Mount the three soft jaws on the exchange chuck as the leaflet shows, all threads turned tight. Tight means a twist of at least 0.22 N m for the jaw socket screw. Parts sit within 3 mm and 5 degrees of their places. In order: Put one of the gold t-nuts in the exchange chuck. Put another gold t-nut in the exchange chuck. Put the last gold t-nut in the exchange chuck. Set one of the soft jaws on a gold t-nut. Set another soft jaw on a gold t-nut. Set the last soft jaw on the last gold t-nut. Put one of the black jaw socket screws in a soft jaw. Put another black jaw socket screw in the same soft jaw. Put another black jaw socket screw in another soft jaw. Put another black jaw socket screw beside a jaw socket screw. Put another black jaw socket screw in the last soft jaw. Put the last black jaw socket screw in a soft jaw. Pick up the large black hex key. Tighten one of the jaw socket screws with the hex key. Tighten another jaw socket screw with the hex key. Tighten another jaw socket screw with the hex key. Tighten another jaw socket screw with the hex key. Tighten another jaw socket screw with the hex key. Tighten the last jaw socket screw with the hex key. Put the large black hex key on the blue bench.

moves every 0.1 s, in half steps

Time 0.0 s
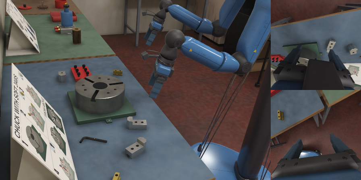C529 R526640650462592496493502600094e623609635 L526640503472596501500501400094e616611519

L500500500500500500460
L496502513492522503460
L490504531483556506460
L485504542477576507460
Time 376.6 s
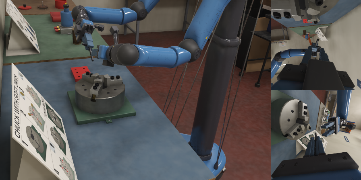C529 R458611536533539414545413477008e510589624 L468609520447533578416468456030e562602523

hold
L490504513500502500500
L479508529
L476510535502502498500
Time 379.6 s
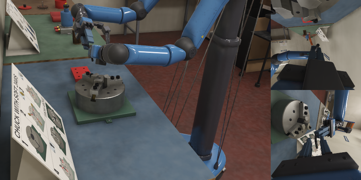C529 R456609541532540414545414477030e509589626 L461613530449532579415470457008e558601526

R477476561502502504500
R480488563510508517500
R486508564523518539500
R490522566533526554500 L505500489500498496500
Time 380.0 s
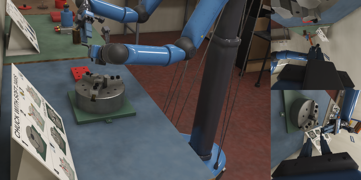C529 R452608556514555418558428462030e514595632 L460613530449533579415470457008e558601526

R490524566538532564500 L511506462497490488500
R488524568539534570500 L518512429493480479500
R488522570537536574500 L524520398492470469500
R486520570535536572500 L526526380492462465500
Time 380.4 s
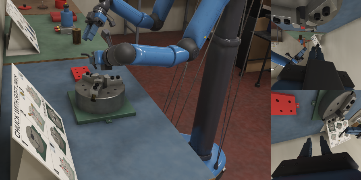C529 R449613571460569439569479431030e534606638 L465617512443547568419484443008e560601522

R488514566531532569500 L527536376494458466500
R491508556523526558500 L526550380494456468500
R496504531514514531500 L523566388493458475500
R499502508505504509500 L522578397494460481500
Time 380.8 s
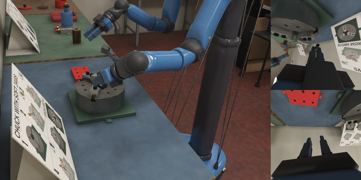C529 R448615581431559457559511420030e551611644 L470629486436562546439496421008e563600516

L520590403496460482500
L519598407496462486500
L519598409497462490500
L520590417497464492500
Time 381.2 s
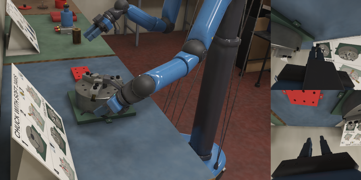C529 R448615580431559457559511420030e551611645 L474647468433568529461500408008e564599512

L516570436497472494500
L511546456498480496500
L505530473498488498500
L502516486500494498500
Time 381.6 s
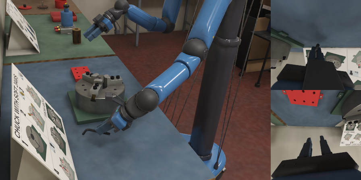C529 R448615580431559457559511420030e551611644 L477659456431571517476500403008e564596508

L501506494500496500500
L502502498
hold
hold
hold
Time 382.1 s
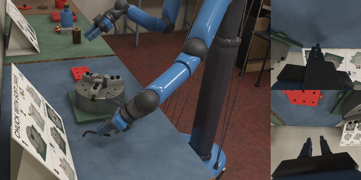C529 R448615580431559457559511420030e551611644 L477660456431570516478500403008e564596508

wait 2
L500500500
hold
L496510502
L490526503
L488532503
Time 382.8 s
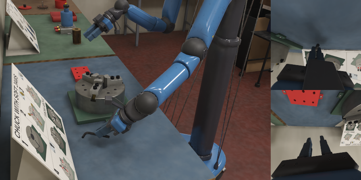C529 R448615580431559457559511420030e551611644 L476663456431570516477500403008e562595506

L490528501
L492522503
L494514503
L498508502
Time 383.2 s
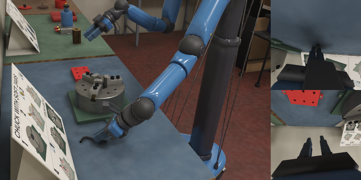C529 R448615580431559457559511420030e551611644 L474668456431570516478500403008e559591503

hold
hold
hold
R500500498500500500540 L500506502500500498540
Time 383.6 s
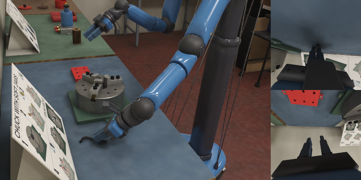C529 R448615580431559457559511420030e551611644 L474668456431570516478500403008e559591503

R500500500500500500540 L500506502500500498540
R500500500500500500540 L500506502500500500540
R498500498500500500540 L500506502500500500540
R498500498500500500540 L500506504502500500540
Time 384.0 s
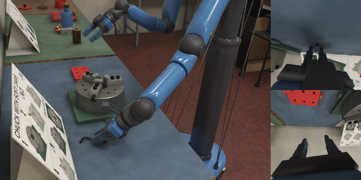C529 R448615581431558457559511420058e551611644 L474668456430570515478499402023e559591503

R500498500500500500529 L503506506502500500530
L503506510500502498500
R500500502
L501506508
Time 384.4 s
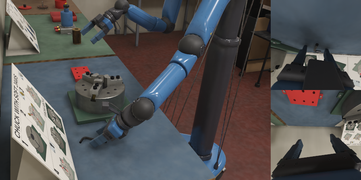C529 R448615580431558457559511420094e551611644 L474668456431571516477499403059e559591503

hold
L503500506
L508480503
L512458503496500500500
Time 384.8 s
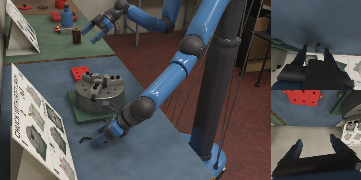C529 R448615580431559457559511420094e551611645 L474668457431571516477500403060e560593505

L515444508484502502500
L516442516476504503500
L511442525464506502500
L506442535450508502500
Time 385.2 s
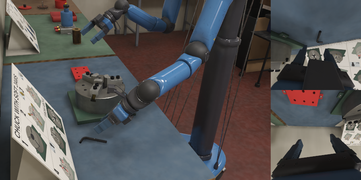C529 R448615580431558457559511420094e551611645 L478654460431572505475482405060e569603518

L505442544440510501500
L504434550431512498500
L505422556421514496500
L507424554425512495500
